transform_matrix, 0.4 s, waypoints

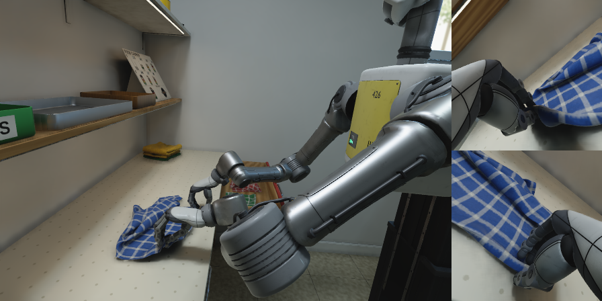R 595 -205 817, 1 0 -100, 100 -5 1, 22, tips 14 26 136, 25 64 135, 7 63 135, -12 65 131. L 645 56 853, 50 10 -86, -86 -3 -51, 0, tips 18 -44 133, 24 -59 135, 6 -60 134, -11 -56 131. Base. Camera 422 685 1313, 9 -96 -26, -99 -11 7
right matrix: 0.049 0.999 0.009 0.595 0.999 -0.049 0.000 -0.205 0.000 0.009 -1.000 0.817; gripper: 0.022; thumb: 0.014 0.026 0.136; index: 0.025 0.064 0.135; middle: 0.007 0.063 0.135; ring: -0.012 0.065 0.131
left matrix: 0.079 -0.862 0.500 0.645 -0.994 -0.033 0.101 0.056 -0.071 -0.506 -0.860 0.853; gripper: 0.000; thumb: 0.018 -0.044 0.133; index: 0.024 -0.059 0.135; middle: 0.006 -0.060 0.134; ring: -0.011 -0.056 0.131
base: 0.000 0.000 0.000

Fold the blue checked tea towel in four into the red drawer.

right matrix: 0.049 0.999 0.018 0.597 0.999 -0.049 -0.003 -0.205 -0.002 0.018 -1.000 0.813; gripper: 0.000; thumb: 0.017 0.051 0.129; index: 0.023 0.051 0.132; middle: 0.007 0.057 0.133; ring: -0.012 0.056 0.131
left matrix: 0.079 -0.863 0.500 0.646 -0.994 -0.034 0.100 0.056 -0.069 -0.505 -0.860 0.853; thumb: 0.018 -0.050 0.131; index: 0.023 -0.055 0.133; middle: 0.006 -0.058 0.134; ring: -0.011 -0.057 0.131
base: 0.000 0.000 0.001
